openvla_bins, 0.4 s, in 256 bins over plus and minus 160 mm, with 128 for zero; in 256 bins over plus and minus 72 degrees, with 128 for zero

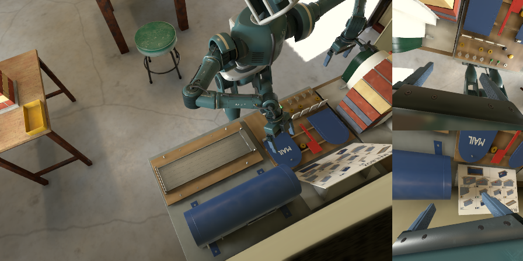R 371 44 1032, 44 73 52, 71 -64 30, 110. L 707 -362 1233, 9 48 87, -90 41 -13, 110. Base. Camera 2023, -9 -48 -87

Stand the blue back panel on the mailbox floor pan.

251 84 107 93 139 79 255 128 128 128 128 128 128 255 128 128 128
